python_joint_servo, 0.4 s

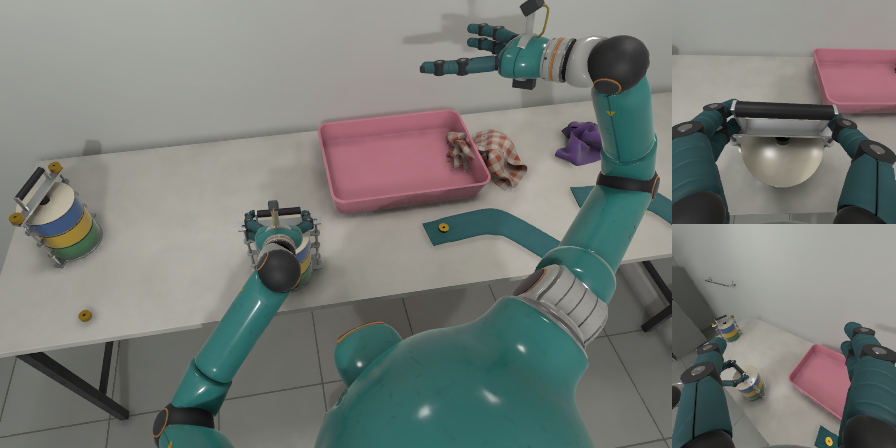R joints 26 83 50 125 -93 84 -57, 386 -376 573, 93 22 -29, 20 -98 -9, 126, tips 0 -75 146, 12 74 147, -12 74 147. L joints 56 18 -43 112 13 -77 130, 521 -84 226, 74 -45 -50, -53 -85 -2, 94, tips 0 56 146, 12 -54 146, -12 -55 147. Torso joints 481. Base. Camera -2 184 987, 46 -37 -81, -63 -78 0
right.servo_j([0.458, 1.443, 0.869, 2.176, -1.619, 1.464, -0.992])
right.gripper.move(0.126)
right.move_thumb(0.000, -0.075, 0.146)
right.move_index(0.012, 0.074, 0.147)
right.move_middle(-0.012, 0.074, 0.147)
left.servo_j([0.973, 0.313, -0.751, 1.963, 0.235, -1.350, 2.261])
left.gripper.move(0.094)
left.move_thumb(0.000, 0.056, 0.146)
left.move_index(0.012, -0.054, 0.146)
left.move_middle(-0.012, -0.055, 0.147)
torso.move(0.481)
base.move(0.000, 0.000, 0.000)

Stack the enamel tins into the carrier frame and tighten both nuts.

right.servo_j([0.458, 1.442, 0.868, 2.176, -1.620, 1.464, -0.992])
left.servo_j([0.933, 0.318, -0.744, 1.964, 0.225, -1.298, 2.270])
left.gripper.move(0.079)
left.move_thumb(0.000, 0.033, 0.146)
left.move_index(0.012, -0.036, 0.147)
left.move_middle(-0.012, -0.038, 0.148)
